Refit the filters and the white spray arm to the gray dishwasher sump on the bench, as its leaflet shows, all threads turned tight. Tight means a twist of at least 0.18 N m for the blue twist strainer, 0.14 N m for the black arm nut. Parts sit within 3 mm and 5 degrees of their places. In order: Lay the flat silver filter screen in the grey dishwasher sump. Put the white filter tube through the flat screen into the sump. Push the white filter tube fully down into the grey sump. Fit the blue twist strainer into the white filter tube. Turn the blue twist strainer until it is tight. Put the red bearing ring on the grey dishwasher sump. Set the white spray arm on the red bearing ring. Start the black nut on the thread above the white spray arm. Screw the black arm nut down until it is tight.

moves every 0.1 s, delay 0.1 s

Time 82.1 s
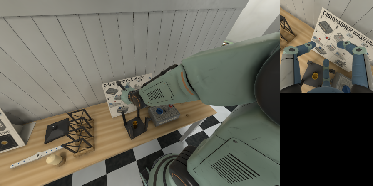C545 R474609352452562562585515550065t500459646i535520647m465520647e543508265

B506534500
B506536501
B506537501
B506537500
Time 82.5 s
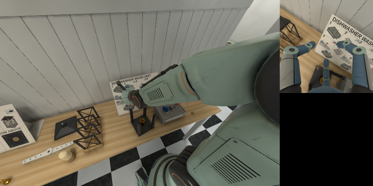C545 R474609352452562562585515550065t500459646i535520647m465520647e544508265

B506538500
B506538500
B506538500
B506538500
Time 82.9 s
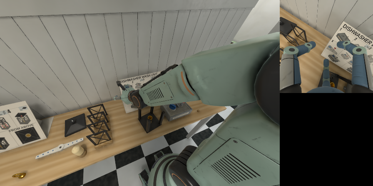C545 R474609352452562562585515550065t500459646i535520647m465520647e542508264

B506536500
B505534500
B505532500
B505530501
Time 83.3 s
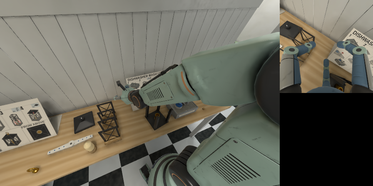C545 R474609352452562562585515550065t500459646i535520647m465520647e544508265

B504526501
B504523500
B503520500
B503516500
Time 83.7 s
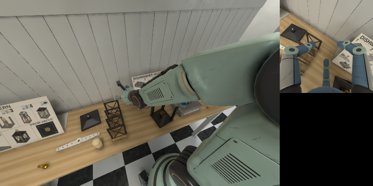C545 R474609352452562563585515550065t500459646i535520647m465520647e543508265

B502512500
B501508500
hold
hold
